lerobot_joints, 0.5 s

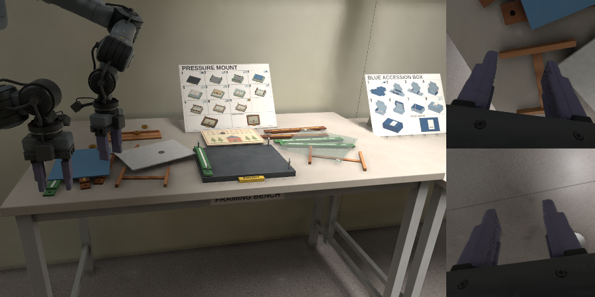R joints -10 18 -38 122 30 -105 89, 291 -131 97, 0 -1 -100, 97 23 0, 48. L joints 64 24 -96 105 -79 -27 154, 348 77 97, 0 0 -100, 25 97 0, 50. Torso joints 558. Base. Camera 710 -835 485, -4 93 -37, 100 5 3
{"right_j1.pos": -10.2, "right_j2.pos": 18.3, "right_j3.pos": -38.4, "right_j4.pos": 122.3, "right_j5.pos": 30.0, "right_j6.pos": -104.8, "right_j7.pos": 88.6, "right_grip.pos": 51, "left_j1.pos": 64.0, "left_j2.pos": 24.4, "left_j3.pos": -96.3, "left_j4.pos": 104.9, "left_j5.pos": -79.1, "left_j6.pos": -27.0, "left_j7.pos": 154.4, "left_grip.pos": 53, "t1.pos": 557.9, "forward.pos": 0.0, "left.pos": 0.0, "turn_left.pos": 0.0}

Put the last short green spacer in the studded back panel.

{"right_j1.pos": -10.2, "right_j2.pos": 18.3, "right_j3.pos": -38.4, "right_j4.pos": 122.3, "right_j5.pos": 30.0, "right_j6.pos": -104.8, "right_j7.pos": 88.6, "right_grip.pos": 51, "left_j1.pos": 64.0, "left_j2.pos": 24.4, "left_j3.pos": -96.4, "left_j4.pos": 104.9, "left_j5.pos": -79.1, "left_j6.pos": -27.0, "left_j7.pos": 154.5, "left_grip.pos": 53, "t1.pos": 557.9, "forward.pos": -51.8, "left.pos": 78.5, "turn_left.pos": -0.1}
